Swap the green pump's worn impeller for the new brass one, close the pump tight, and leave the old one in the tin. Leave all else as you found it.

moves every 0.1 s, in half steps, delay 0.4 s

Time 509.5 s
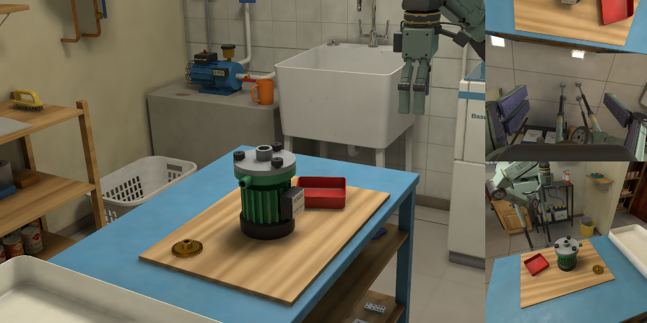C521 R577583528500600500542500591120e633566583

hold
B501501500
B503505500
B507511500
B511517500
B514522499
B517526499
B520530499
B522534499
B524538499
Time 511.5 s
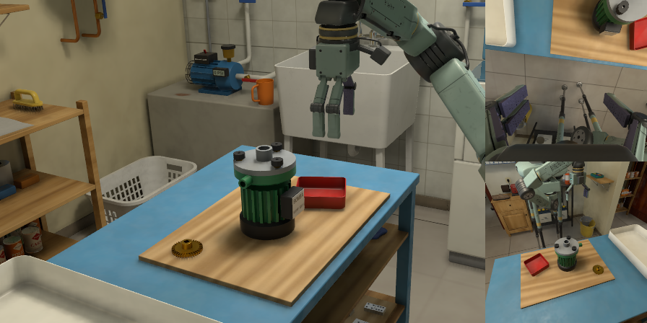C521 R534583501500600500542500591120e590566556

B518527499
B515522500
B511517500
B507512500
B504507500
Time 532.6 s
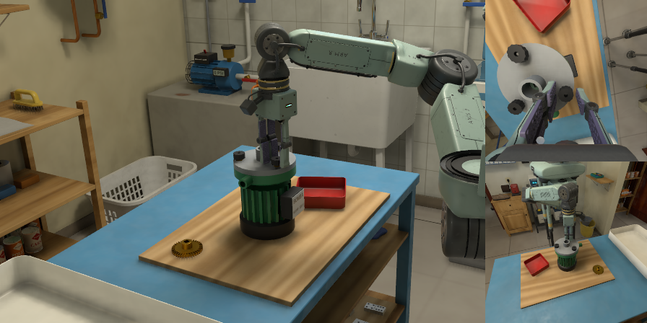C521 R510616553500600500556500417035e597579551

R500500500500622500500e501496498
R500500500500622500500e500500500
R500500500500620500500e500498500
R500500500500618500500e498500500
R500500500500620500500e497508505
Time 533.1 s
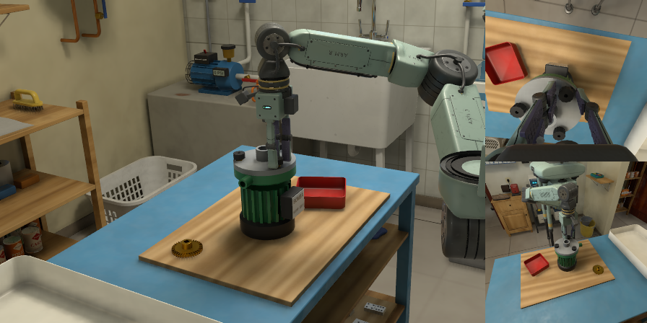C521 R510616553500600500450500413035e597578550

R500500500500622500500e498502500
R500500500500620500500e498500500
R500500500500612500485e501492496
R500500500500572500500
R500500500500524498500
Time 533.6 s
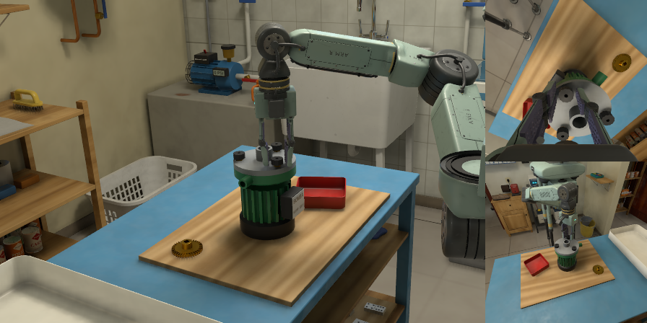C521 R510616554500600500400500508035e598579551

R500500500500504500500
hold
hold
R500500498500492500495
R500500498500452500500
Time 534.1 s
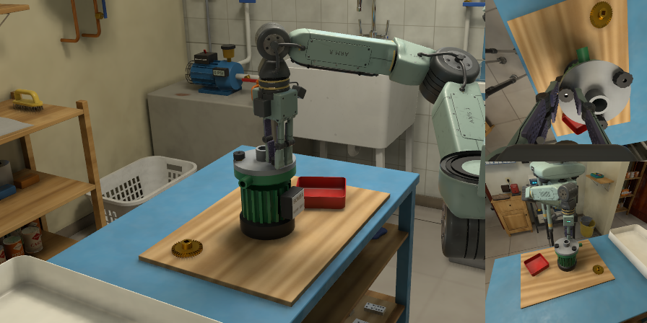C521 R510616554500600500433500574024e598577550

R500500498500408500500
R500500500500388500500
R500500500500384500500
R500500500500382500500e492520510
R500500500500380500500e497506503
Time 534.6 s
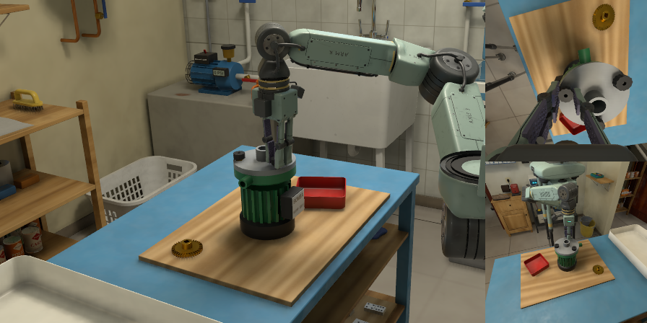C521 R510616554500600500423500564024e598578550

R500500500500382500500e500500500
R500500500500384500500e498502500
R500500500500384500500e500498500
R500500500500382500500e498502500
R500500500500382500500e500500500
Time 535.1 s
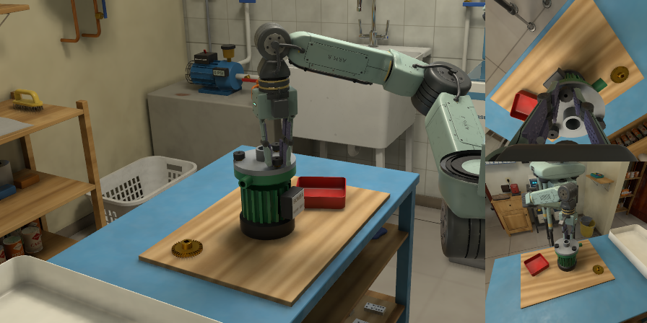C521 R510616554500600500406500465024e595585554

R500500500500384500500e501494498
R500500500500384500500e500498500
R500500500500384500500e500500500
R498500500500384500500e498504500
R498500500500382500500e500500500
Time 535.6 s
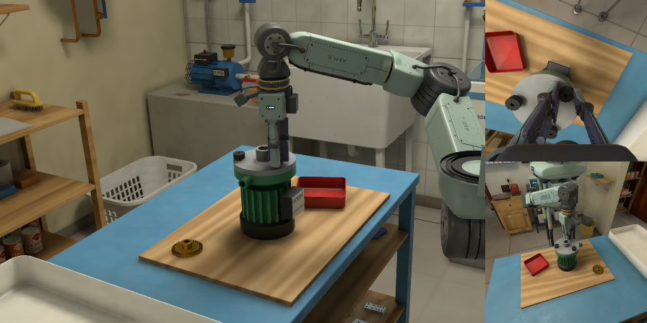C521 R510616553500600500487500401024e595585554

R498500500500382500500e499504502
R498500500500386500500e500500500
R498500500500384500500e498502500
R498500500500384500500e501494498
R498500499500382500500e498502500
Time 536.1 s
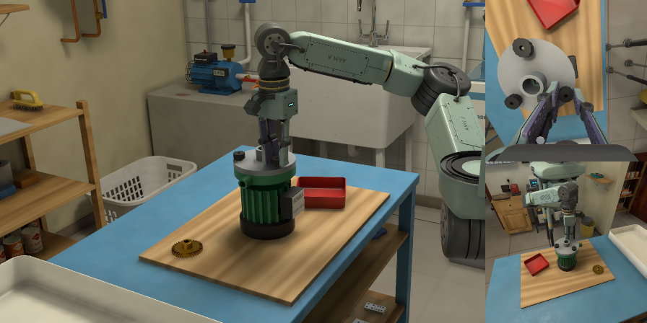C521 R511616554500600500581500442024e595585554

R498500499500384500500e500496498
R498500499500384500500e497506503
R500498500500390500500
R500494500498430500500
R500490500500474500500
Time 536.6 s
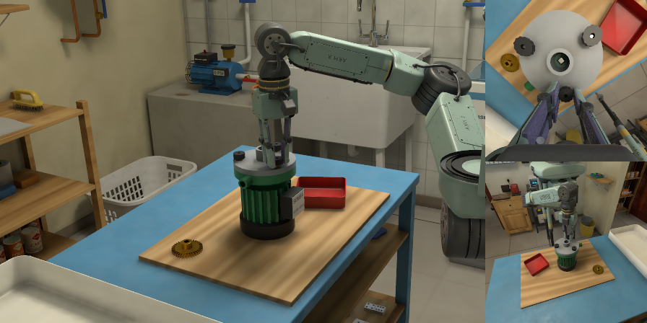C521 R511616554500600500590500544024e595585554

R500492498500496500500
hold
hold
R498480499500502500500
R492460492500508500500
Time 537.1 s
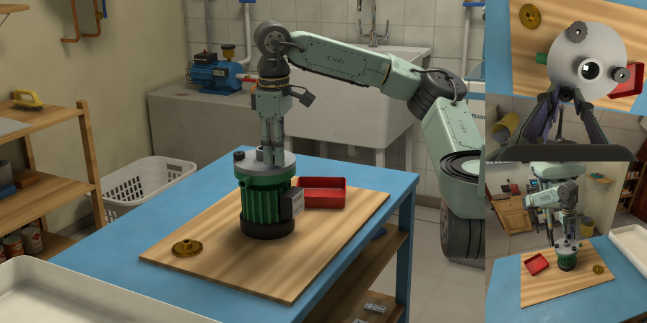C521 R510615554500600500538500593024e594588555

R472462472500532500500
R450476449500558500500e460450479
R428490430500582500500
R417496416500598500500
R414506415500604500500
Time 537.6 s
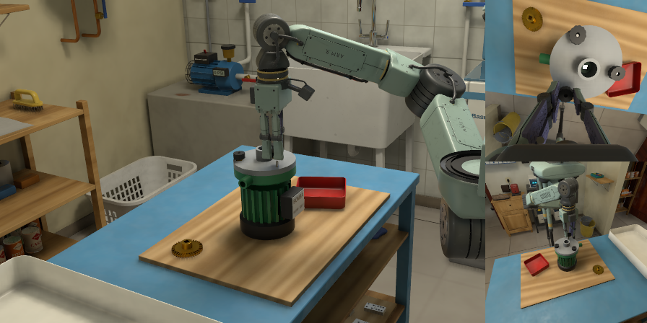C521 R510610553500600500540500592024e592585554

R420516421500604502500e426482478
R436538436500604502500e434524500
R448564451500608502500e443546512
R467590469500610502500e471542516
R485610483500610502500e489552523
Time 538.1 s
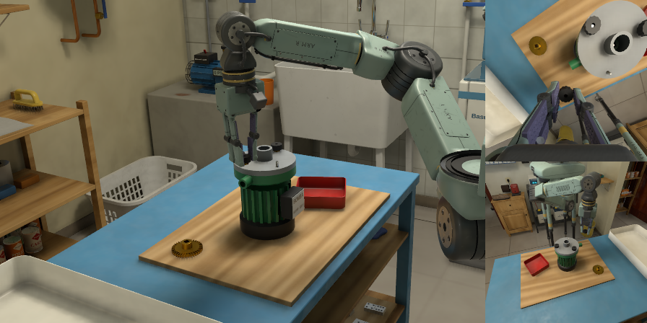C521 R491607534501600500592499540024e576571546

R497622495499608502500e502548524
R500626500498604500500e504550524
R500612500500596500500e502554522
R500600500500584502500e500546516
R500576500500562502500
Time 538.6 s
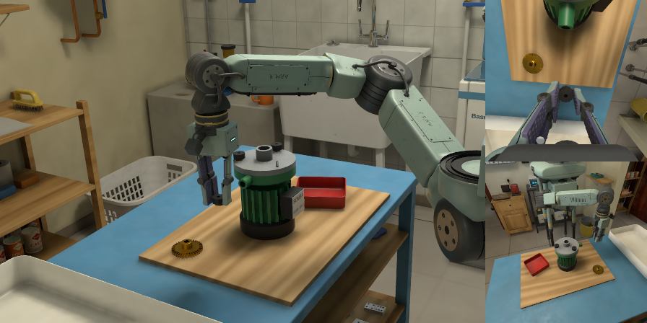C521 R480626523501600501584500446024e564581549

R502550500500538500500
R502530500500518500500
R500524500
R500512502
R500504500
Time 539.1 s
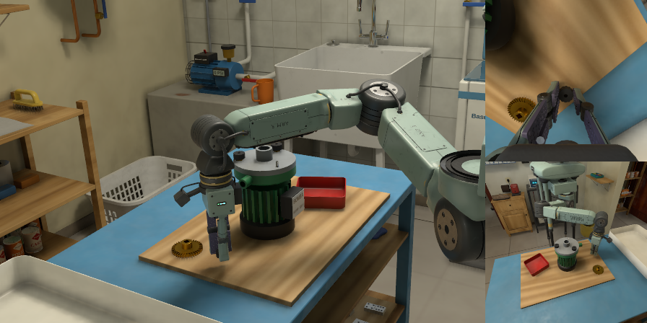C521 R479655523500600500519500402024e564592553

hold
hold
R500500500
hold
hold
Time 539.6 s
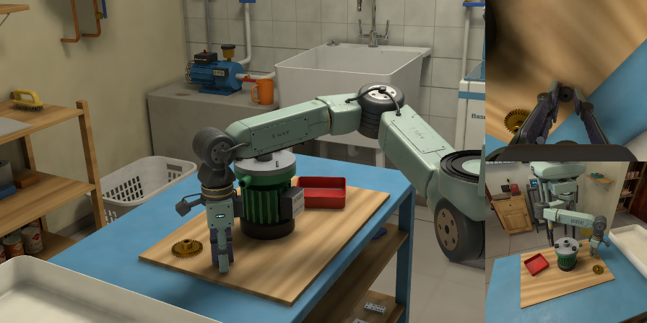C521 R480660523500600500511500401024e564594554

hold
R500500500500500500511
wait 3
R500494500
R500476500
R500450502
R500420502
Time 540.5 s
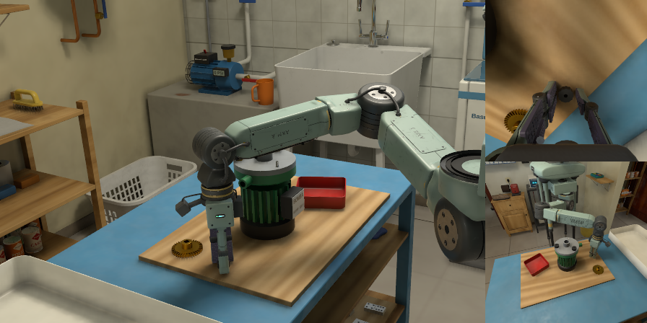C521 R480660523500600500511500401035e564594554

R500396500500504500500
R500384498500518500500e498464486
R500386500500540500503e494470485
R501394504500572498500e497456478
R502402508500598498500e495460481
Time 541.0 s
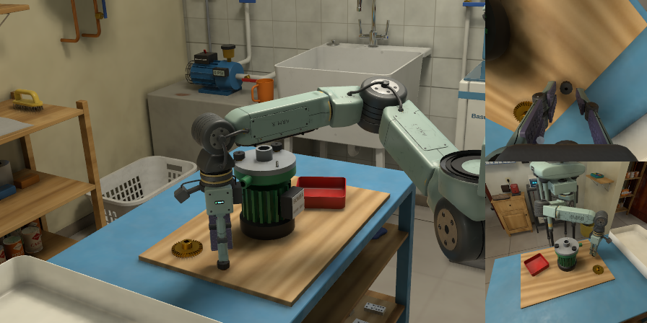C521 R480650523500600500511500401035e565589552

R503416518500608500500e500466484
R506432533500612500500e503478489
R512450548500612500500e514476490
R514464564500612500500e517482496
R518478580500612500500e519494503
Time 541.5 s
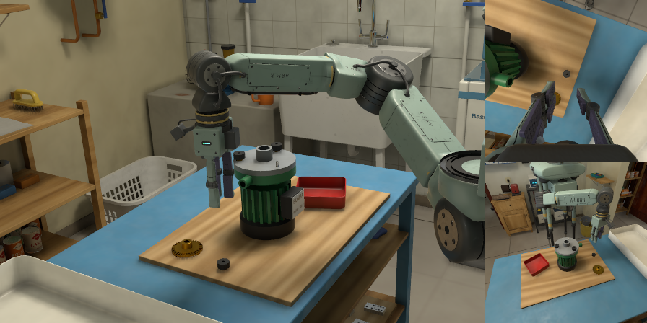C521 R480620523500600500463500407038e565578548

R521492592500610500500e524498504
R523500597502610500500e527490499
R524500595502606500500e521494501
R522498587500598500500e510508508
R518500578500586500500e506510507
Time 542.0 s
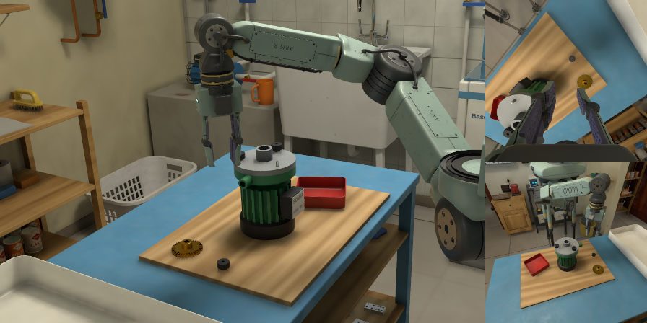C521 R483607538500600500401500485038e569574546

R512502555502562500500
R508502533502538500500
R504500516502518500500
R501500506
hold
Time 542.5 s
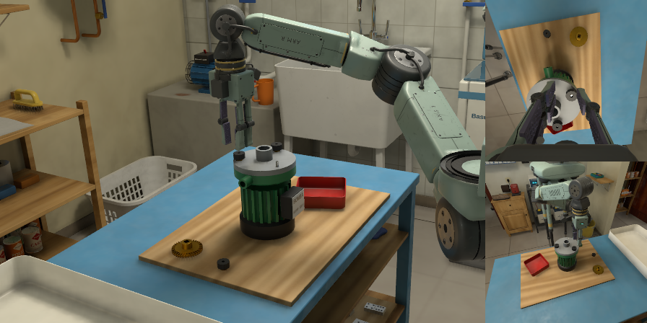C521 R488607560500600499424500565038e573574547

hold
R500514500500498500497
R500528500
R500534500
R500532500
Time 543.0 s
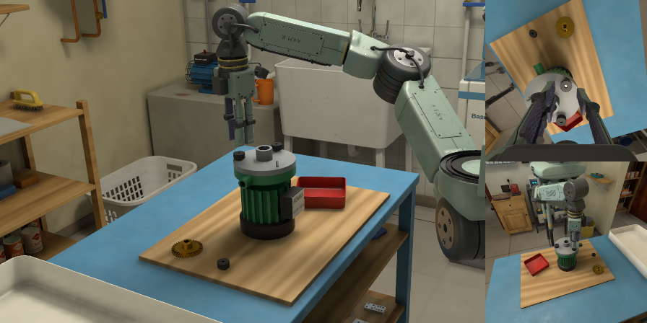C521 R490607567500600500443500582038e573573547

R500530498
R500526498500500500465
R500516500
hold
hold
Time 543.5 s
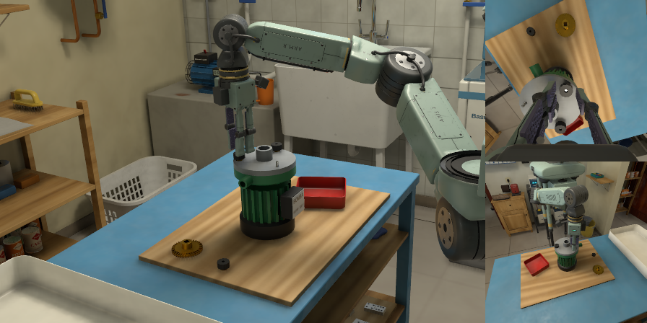C521 R490613567500600500442500582035e575576549

hold
hold
R502500500498492500500
R500500500498450500500
R500500500500406500500
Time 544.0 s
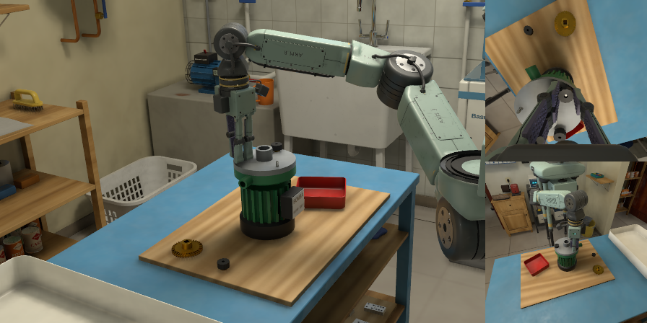C521 R490617566500600500442500582024e576577549

R500500500500384500500
R500500500500378500500
R500500500500380500500
R500500500500380500500
R500500500500380500500
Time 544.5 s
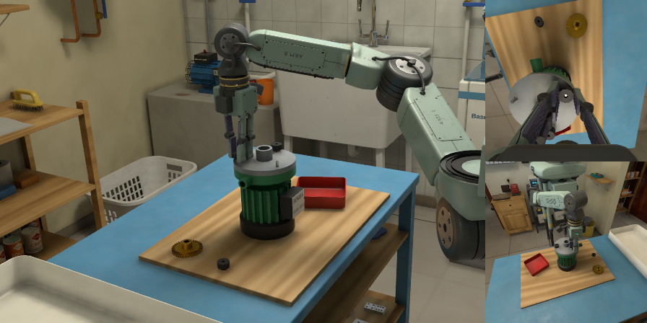C521 R490617566500600500418500557023e575579551

R500500500500380500500
R500500500500380500500e499506502
R500500500500380500500
R500500500500378500500
R500500500500378500500e498504500
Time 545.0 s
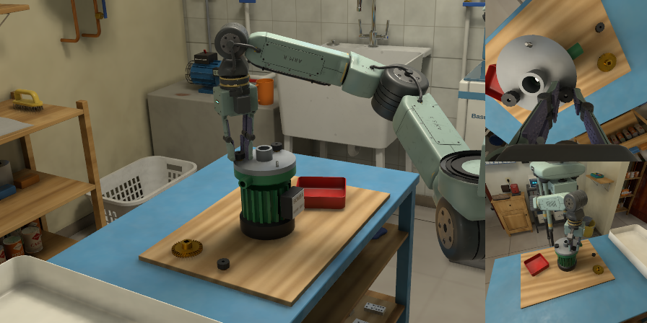C521 R490617566500600500413500451023e574585553

R500500500500380500500e501486496
R498500500500380500500
R498500500500380500500
R498500500500376500500e501496498
R500500500500376500500
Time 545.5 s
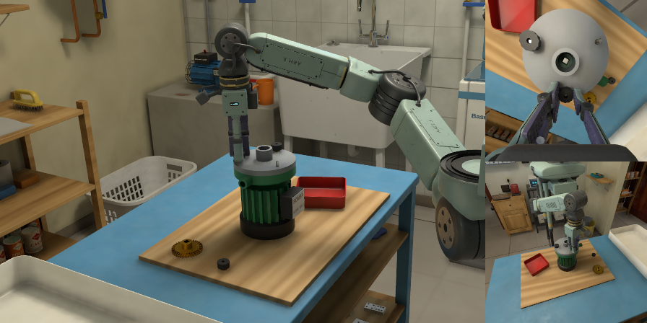C521 R490617566500600500507500400023e573587554

R500500500500380500500
R500500498500380500500e502496500
R500500498500378500500e503490497
R500500498500378500500
R500500498500386500511
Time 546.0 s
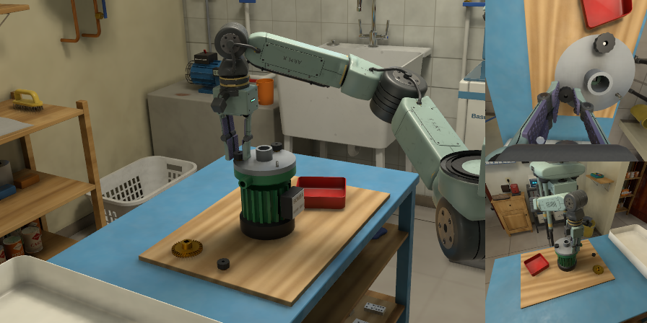C521 R490617566500600500588500452023e574587553

R500500498500430500500
R500500500500472500500
hold
R500500500500508500500
R500500500500550500500
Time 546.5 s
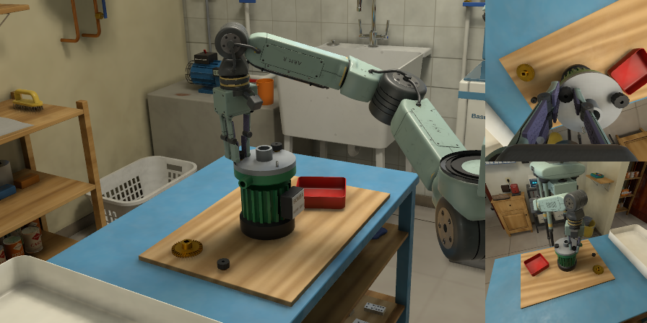C521 R490617567500600500582500557023e573588554

R500500500500596500500
R500500500498616500500
R500500500498620500500
R500500500500620500500
R500500500500620500500
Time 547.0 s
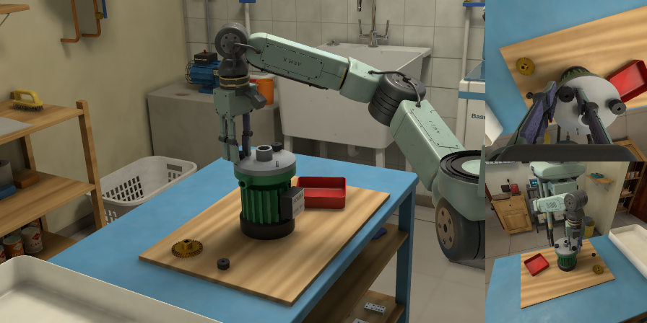C521 R490617566500600500578500563035e573588554

R500498500500622500500
R500500500500622500500
R500500500500622500500e507472488
R500500500500620500500
R500498500500620500500e502486493
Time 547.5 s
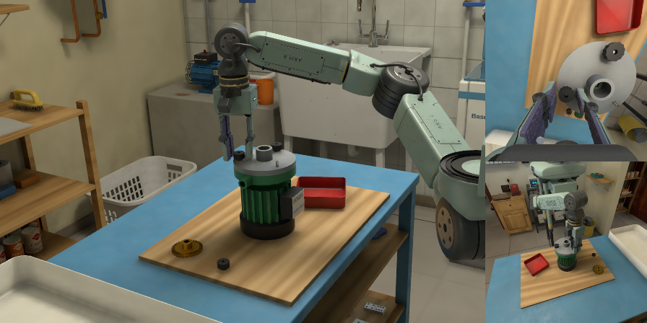C521 R490617566500600500592500460035e575583552

R500500500500620500500e501496498
R500502500500620500500e502500500
R500500500500618500500e502502501
R500498500500622500500
R500500500500622500500e500502502
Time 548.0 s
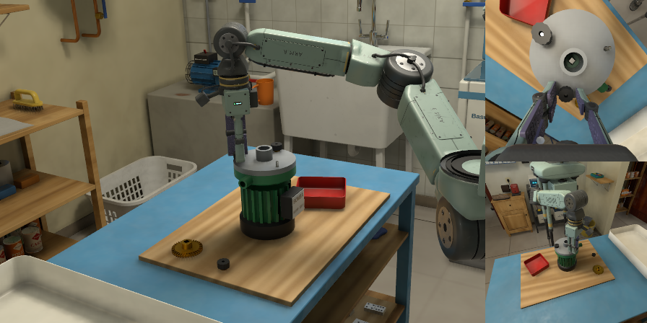C521 R490616566500600500503500400035e576577549

R500500500500624500500
R500500500500620500500e500506502
R500498500502622500500
R500500500500620500500e499504502
R500500500500622500500e500504502
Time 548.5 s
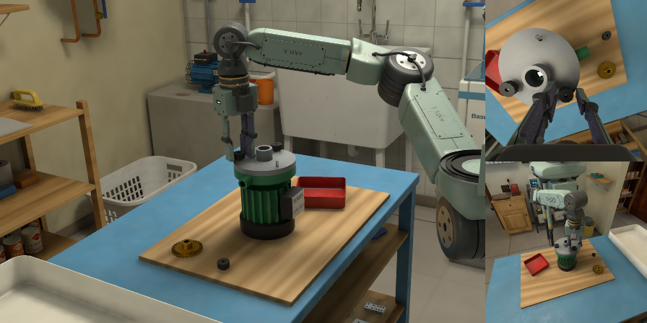C521 R490616566500600500411500454035e576576549

R500502500500612500485
R500500500500570500500
R500498500500524500500
hold
hold
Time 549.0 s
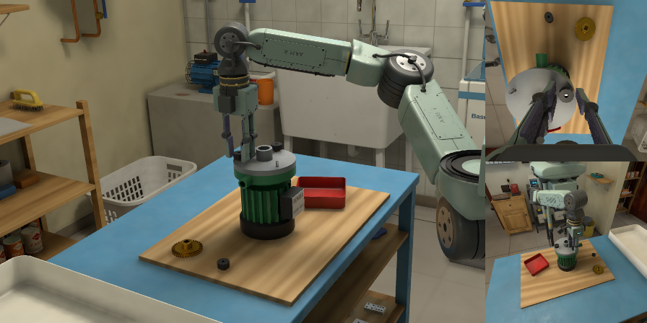C521 R490616566500600500420500560035e576577549

hold
R502500500500500500495
hold
hold
hold
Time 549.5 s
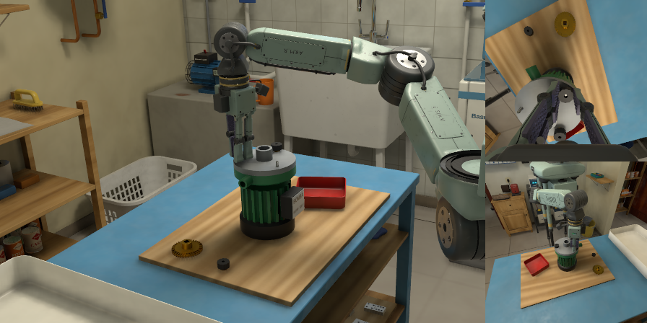C521 R490616566500600500442500582024e576575548

hold
R502500500500450500500
R502500500500400500500
R502500500500382500500
R502500500500378500500
R500500500500376500500
R500500500500378500500
R500500500500378500500
R500500502500376500500
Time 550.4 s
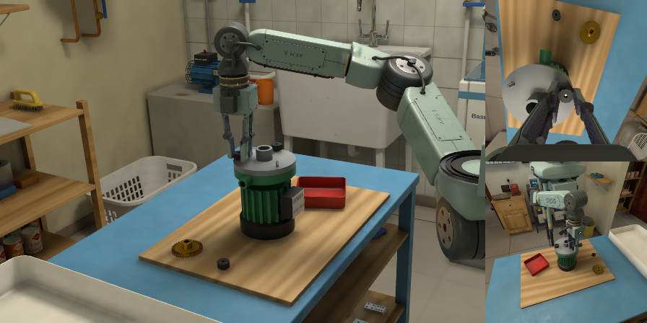C521 R490616566500600500404500527024e576578550

R500500502500378500500
R500500500500380500500
R498500500500378500500e500502500
R498500500500378500500
R498500500500378502500
